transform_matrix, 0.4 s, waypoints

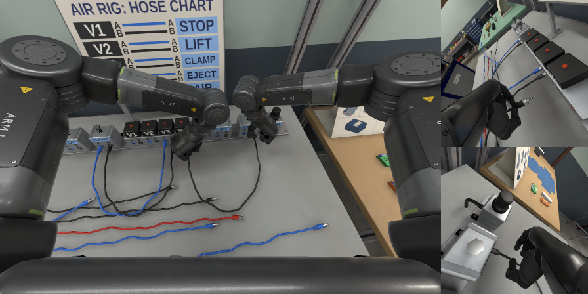R 459 -143 929, -5 17 -98, -3 -98 -17, 9, tips 18 30 106, 18 64 108, 7 43 74, -10 40 66, -21 39 60. L 382 108 948, 0 -5 -100, 23 -97 5, 0, tips 18 -38 106, 19 -54 107, 7 -45 62, -10 -43 56, -22 -42 50. Base. Head 0 54. Camera 71 -1 1428, 58 0 -82, 0 -100 0
right matrix: 0.999 -0.026 -0.045 0.459 -0.018 -0.985 0.174 -0.143 -0.049 -0.173 -0.984 0.929; gripper: 0.009; thumb: 0.018 0.030 0.106; index: 0.018 0.064 0.108; middle: 0.007 0.043 0.074; ring: -0.010 0.040 0.066; little: -0.021 0.039 0.060
left matrix: 0.973 0.230 0.003 0.382 0.230 -0.972 -0.054 0.108 -0.010 0.054 -0.999 0.948; gripper: 0.000; thumb: 0.018 -0.038 0.106; index: 0.019 -0.054 0.107; middle: 0.007 -0.045 0.062; ring: -0.010 -0.043 0.056; little: -0.022 -0.042 0.050
base: 0.000 0.000 0.000
head: -0.001 0.944

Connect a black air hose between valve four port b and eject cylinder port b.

right matrix: 0.952 -0.304 0.033 0.416 -0.305 -0.933 0.190 -0.170 -0.027 -0.191 -0.981 0.949; middle: 0.006 0.044 0.074; little: -0.021 0.039 0.059
left matrix: 0.981 0.194 -0.011 0.399 0.189 -0.967 -0.170 0.118 -0.043 0.165 -0.985 0.929; thumb: 0.021 -0.060 0.090; index: 0.024 -0.033 0.092; ring: -0.010 -0.043 0.055
head: -0.003 0.943
